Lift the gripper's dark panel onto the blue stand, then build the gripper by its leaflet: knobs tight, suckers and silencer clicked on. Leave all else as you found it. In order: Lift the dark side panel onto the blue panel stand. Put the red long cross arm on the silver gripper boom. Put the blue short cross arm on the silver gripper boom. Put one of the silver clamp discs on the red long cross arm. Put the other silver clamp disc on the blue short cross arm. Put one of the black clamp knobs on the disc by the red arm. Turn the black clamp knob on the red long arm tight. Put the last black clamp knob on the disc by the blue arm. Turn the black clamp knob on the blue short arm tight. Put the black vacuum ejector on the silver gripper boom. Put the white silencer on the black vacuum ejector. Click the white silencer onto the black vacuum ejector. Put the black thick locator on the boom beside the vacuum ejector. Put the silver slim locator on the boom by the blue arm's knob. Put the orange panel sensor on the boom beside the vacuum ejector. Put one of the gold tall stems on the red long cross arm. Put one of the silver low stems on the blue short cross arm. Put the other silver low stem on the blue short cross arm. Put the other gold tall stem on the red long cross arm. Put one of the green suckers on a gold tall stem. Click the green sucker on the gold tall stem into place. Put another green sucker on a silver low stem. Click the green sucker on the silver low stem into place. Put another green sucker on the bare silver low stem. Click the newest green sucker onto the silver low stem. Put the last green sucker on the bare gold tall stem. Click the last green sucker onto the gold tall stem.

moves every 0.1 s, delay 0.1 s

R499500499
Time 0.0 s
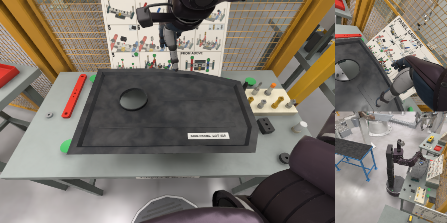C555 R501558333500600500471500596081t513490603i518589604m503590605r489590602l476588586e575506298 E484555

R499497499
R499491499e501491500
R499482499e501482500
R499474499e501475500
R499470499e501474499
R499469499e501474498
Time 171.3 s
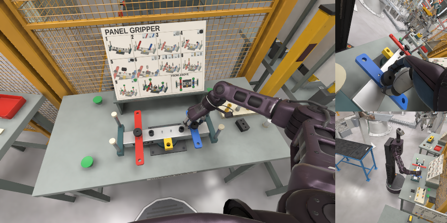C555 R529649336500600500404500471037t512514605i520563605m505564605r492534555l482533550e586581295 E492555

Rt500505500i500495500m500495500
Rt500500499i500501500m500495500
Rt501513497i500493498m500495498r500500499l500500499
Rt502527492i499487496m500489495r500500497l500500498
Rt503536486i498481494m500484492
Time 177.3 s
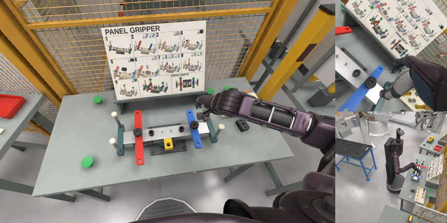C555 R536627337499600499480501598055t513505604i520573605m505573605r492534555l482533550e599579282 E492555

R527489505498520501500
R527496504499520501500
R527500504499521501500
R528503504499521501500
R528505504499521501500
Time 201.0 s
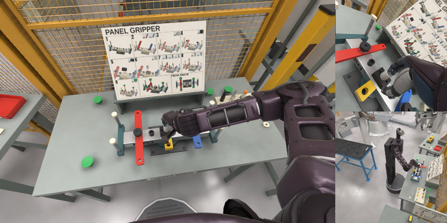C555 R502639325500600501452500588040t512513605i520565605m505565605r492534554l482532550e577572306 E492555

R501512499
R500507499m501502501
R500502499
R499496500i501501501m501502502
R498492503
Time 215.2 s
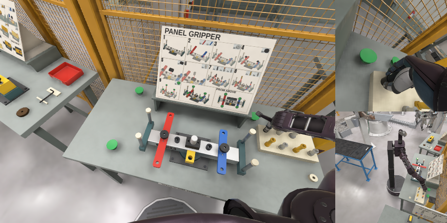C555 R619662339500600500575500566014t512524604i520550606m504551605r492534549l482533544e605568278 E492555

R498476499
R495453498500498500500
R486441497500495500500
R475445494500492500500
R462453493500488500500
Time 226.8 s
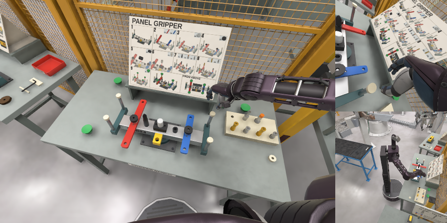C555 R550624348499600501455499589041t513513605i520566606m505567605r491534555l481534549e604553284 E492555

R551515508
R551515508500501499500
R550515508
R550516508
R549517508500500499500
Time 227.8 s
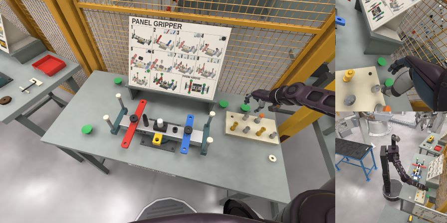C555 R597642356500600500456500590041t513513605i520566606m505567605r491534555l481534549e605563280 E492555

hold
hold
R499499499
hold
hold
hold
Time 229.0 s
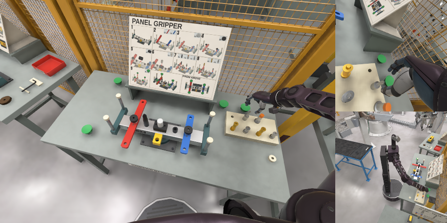C555 R598644356500600500456500590041t513513605i520566606m505567605r491534555l481534549e605564281 E492555

R498524500
R498531500i500494500m500495500
R499529500t500505500i500493500m500495500
R499527499i500493500m500495500
R499525498t500504500i500493500m500495500e488526503
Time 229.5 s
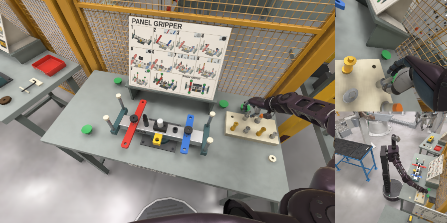C555 R598656356500600499456501590026t513520605i520557606m505559605r491534555l482533550e601572284 E492555

R499516498t500504500i500493500m500495500e492519500
Rt499500500i500493500m500495500
R499500500i500498499m500495500
Rt500499500m500495500
Rm500495500
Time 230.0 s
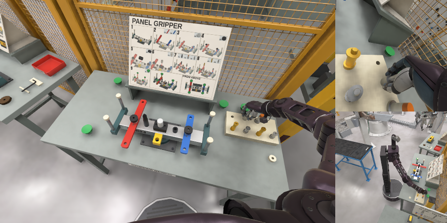C555 R598662356500600499456500590018t512520605i520550606m505552605r491534555l482533550e598579284 E492555

Rt500503500i499498500m501500500
Rt501510498i499495499m500498498l500500499
Rt501515496i499493498m500496497r500500498l500500498
Rt501515496m499494497l501500498
Rt501511497m500495498r500500498l501500498
Rr500500498l501500498
R498487499r500500498
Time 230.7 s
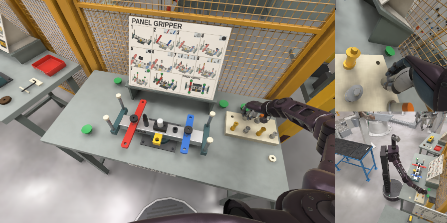C555 R598662356500600499456500590015t512522604i520549605m505551605r491534553l483533548e598579284 E492555

R498467500r500500498l500500498
R497449500
R494442500t501513497r500500498l500500498
R488442500t501515496i498493497m499494497r500500498
R481446502i498492497r500501498l500501498
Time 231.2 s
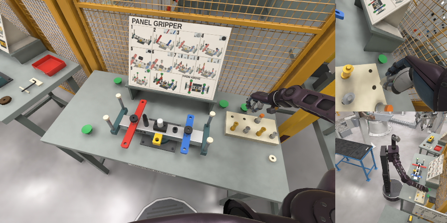C555 R596643356500600500456500590015t512523604i521549605m506551605r492534550l482533545e604567280 E492555

R472451504r500501498
R463459506t502515496e502481501
R454470505m500494498r500501499l500501499
R447481504500499500500
R444493501
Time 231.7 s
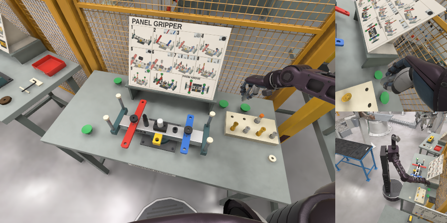C555 R580624359500600500456500590014t512523604i520549605m505551605r492535548l482534543e607556278 E492555

R443501499
R444506495500500501500
R444508492
R444508488e486505519
R445508485
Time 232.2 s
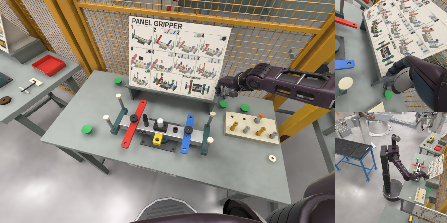C555 R553625357500600500455500589014t512523604i520549605m505551605r492535548l482535543e603557286 E492555

R446507482
R448508478
R449508475
R450508472
R452509470e480515516
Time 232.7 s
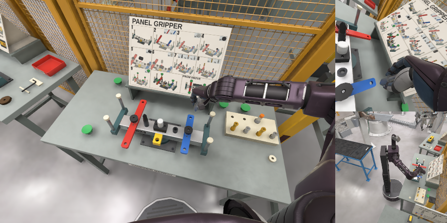C555 R528629347500600500455500589014t512523604i520549605m505551605r492535548l482535543e595562295 E492555

R454511467e478516516
R460515469
R468521474
R480520483
R490512491
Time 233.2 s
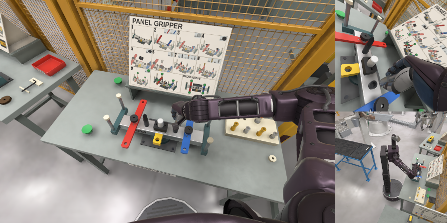C555 R509637334500600500455500589014t512523604i520549605m505551605r492535548l482535543e585571301 E492555

hold
hold
hold
R499499499
R500502499501500500500
R500506498502500500500
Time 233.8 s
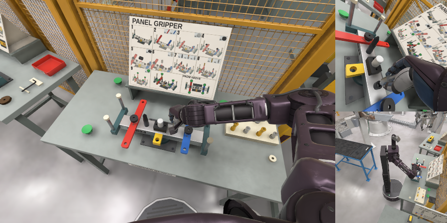C555 R508639332500600500455500589014t512523604i520549605m505551605r492535548l482535543e583574302 E492555

R501507498502500500500
R500504498
hold
hold
R499503500
R499505499
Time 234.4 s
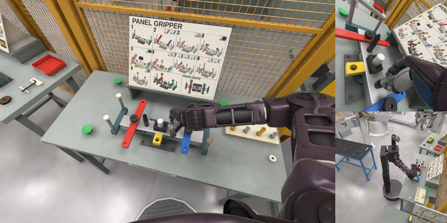C555 R508641332500600502455498589014t512523604i520549605m505551605r492535548l482535543e583576301 E492555

R500507499
R500505499
R499504499
hold
hold
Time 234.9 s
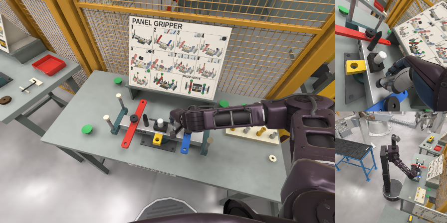C555 R509644332500600502455498589014t512523604i520549605m505551605r492535548l482535543e582577301 E492555

hold
hold
R500499500
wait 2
Rt500515496r500501499
hold
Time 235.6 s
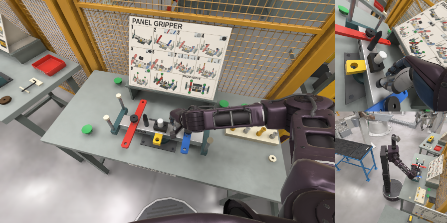C555 R509644332500600502455498589014t512523604i520549605m505551605r492535548l482535543e582577300 E492555

hold
R500506499
R500511499
R499510499
hold
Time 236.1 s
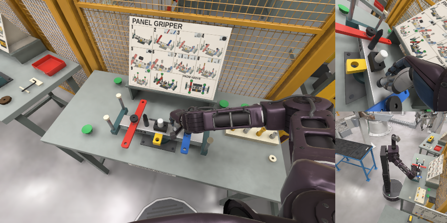C555 R509646332499600502455498589014t512523604i520549605m505551605r492536547l482535543e582578300 E492555

hold
Rt502511497i499494498m500495498
Rt501504499i500498499m500498499
Rt500499500i500501500m500501500
R500503499t500497500i500503500m500503500
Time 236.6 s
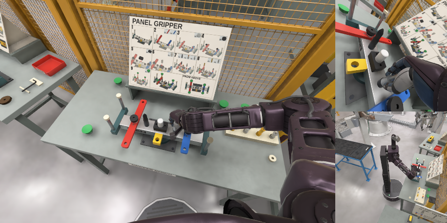C555 R509647333500600502455498589015t512522604i521549605m505551605r492536547l482535543e582579301 E492555

Rt500495500i500505500m500505500
Rt501490500i501515500m500513500r500498502l500500502
Rt501495500i499513500m500510500r500499503l500499502
Ri499508500r500498506l501498505
Rl500499503
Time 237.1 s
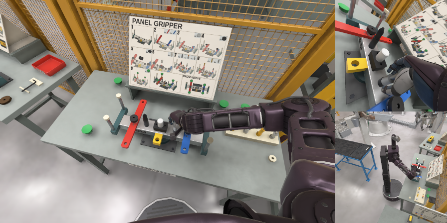C555 R509647332500600502455498589036t512514604i520563605m505563605r492535549l482534544e582579300 E492555

Rr500500502
Rr500500502l500500501
hold
R499495499l501500501
R499476499r500500502l500500501e504486503
R501456500l500500501e509474504
R508448501l500500502e515467501
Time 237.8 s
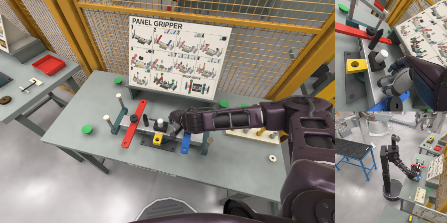C555 R509646332500600502455498589037t512515604i520564605m505564605r492534554l482533548e583577300 E492555

R518451502500501500500
R534465505500503500500
R547480508500504500500
R554492509500504499500
R556498510499504499500
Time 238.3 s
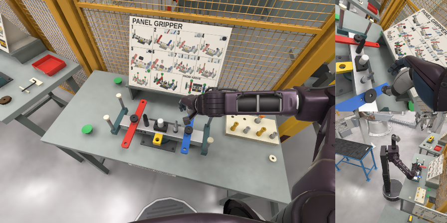C555 R521625335499600502458498591037t512515604i520564605m505564605r492534556l482533550e595564295 E492555

R556502510499504500500
R556505510500505500500e523489467
R556505510500505500500e519489470
R556505510500504499500e515489474
R557504510500504500500e512493476
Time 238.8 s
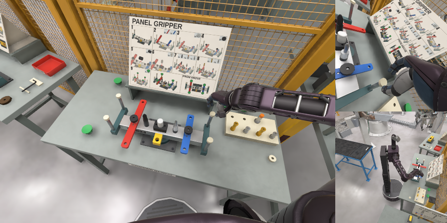C555 R549626340500600502465498594037t512515604i520564605m505564605r492534556l482533550e607558279 E492555

R556505510500504500500
R556505510500505500500
R556505510500505499500
R556505510499504499500
R557506510499504499500
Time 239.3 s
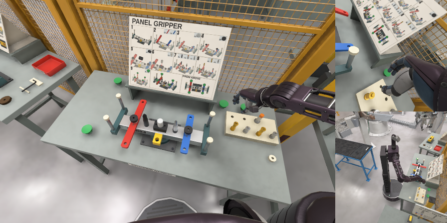C555 R577628345500600501472499596037t512515604i520564605m505564605r492534556l482533550e612556269 E492555

R556509510500504500500
R553513510500504500500
R549521509500504499500
R544530508500503499500
R530540506500502499500
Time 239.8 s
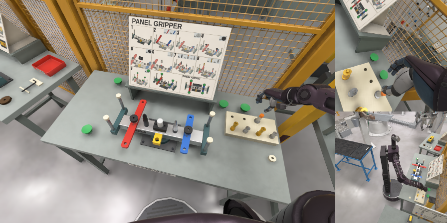C555 R604634350500600500478500598037t512515604i520564605m505564605r492534556l482533550e611557270 E492555

R516542503
R505530501
R500513499501501499500
hold
hold
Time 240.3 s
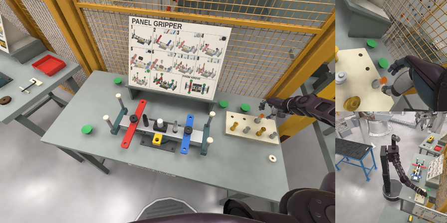C555 R613649352500600500480500598037t512515604i520564605m505564605r492534556l482533550e606567277 E492555

hold
hold
hold
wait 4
R498512501500499501500t500505500i500495500m500496500
R497524503499499501500
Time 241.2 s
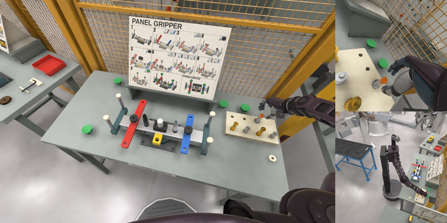C555 R613649352501600500481500598037t512515604i520564605m505564605r492534556l482533550e606567277 E492555

R496533502t500505500i500495500m500496500
R498529501t500504500i500495500m500496500
R499520498t500504500i500495500m500496500
Rt500504500i500495500m500496500
R499500499t500504500i500495500m500496500
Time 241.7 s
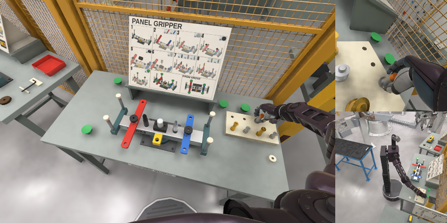C555 R613661353499600499480501598024t512521605i520557605m505558605r492534556l482533550e600579281 E492555

Rt500505500i500495500m500496500
Rt500505500i500495500m500496500
Rt500500499i500495500m500496500
Ri500499500m500496501
Rt500500499m500496500
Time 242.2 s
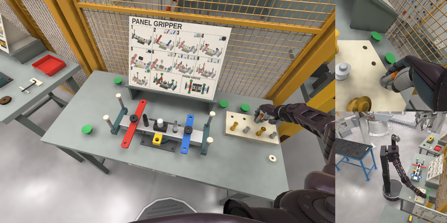C555 R613662353500600499480500598014t512524605i520550606m505552605r492534556l482533550e600579281 E492555

Rm500495500
Ri500498499m500499499
Rt501507499i499496499m500498499r500500499l500500499
Rt501512497i499494498m500496497r500500497l500500498
Rl501500498
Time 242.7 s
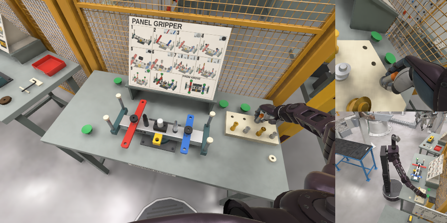C555 R613662353500600499480500598013t512523604i520549605m505548605r492534556l482533550e600579281 E492555

R498487499l501501498
R497465499i499494498m500495498r500500498l501501498
R492450494501497500500t501511497r500500498
R481449486500492500500t501512497i498493498m500494498r500500498l500500498
R469458478500487500500t502514496m500493497r500500498l500500498
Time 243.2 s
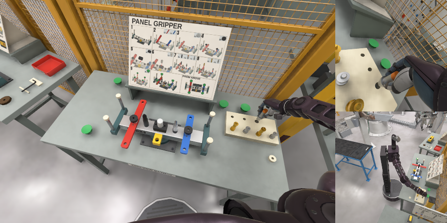C555 R611649352500600500478500597011t512525604i521548605m505548605r492534552l483534547e605570277 E492555

R459468474500484500500i498492497r500500498
R452478472500481501500r500500498l500500498
R448485472499479501500m499493497r500500498
R448490474499479501500
R447493475500479500500
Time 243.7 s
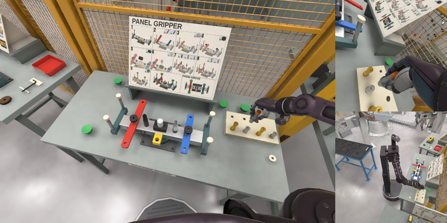C555 R593638341500600500453500588011t512525604i520548605m506548605r492534549l482534544e613558266 E492555

R446495476500479500500r499501499l500501499
R445495478500479501500
R445495480499479501500
R445495482499479501500
R445495484500479500500t502515495r500501499
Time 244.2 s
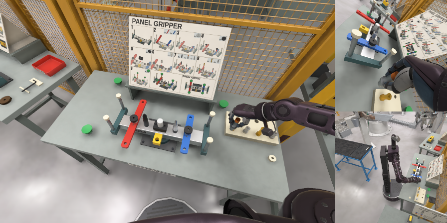C555 R565635328500600500424500564010t512525604i520548605m505548605r491535547l482535543e613557265 E492555

R445495486500479500500e491507522
R444495488500480500500e488507527
R444495489500480501500
R444495490500480501500
R445495493500479500500
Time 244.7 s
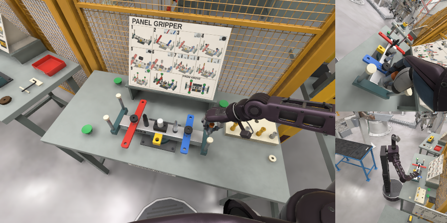C555 R539633322499600500406499534010t512525604i520548605m505548605r491535547l482535543e608561276 E492555

R443495495500479500500
R443495496500480500500
R442496498500480501500e463509540
R443498499500480500500e458507540
R443502501500480500500
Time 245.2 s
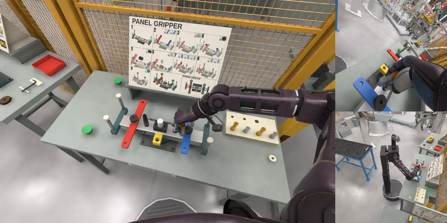C555 R511631320499600500400499500010t512525604i520548605m505548605r491535547l482535543e594567294 E492555

R443508503500480500500
R451518503500483501500
R467530502500489501500
R482530500500494500500
R493518500
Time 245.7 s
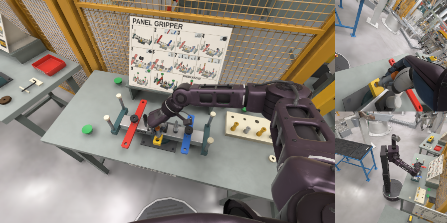C555 R490640321499600498404499473010t512525604i520548605m505548605r491535547l482535543e572575308 E492555

hold
hold
hold
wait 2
R501500499
hold
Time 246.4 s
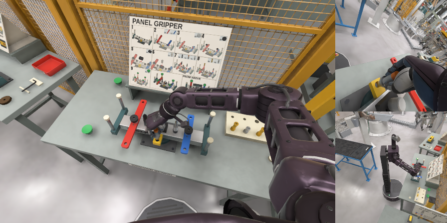C555 R488642321499600499404499472010t512525604i520548605m505548605r491535547l482535543e568578308 E492555

hold
hold
R500504499500500502500
R501507499499500503500
R501506498
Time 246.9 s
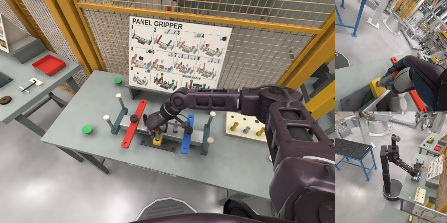C555 R489643321498600499404498472010t512525604i520548605m505548605r491535547l482535543e569578308 E492555

R500502499499500501500
R499500499
hold
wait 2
R498500499
R497500499500500499500
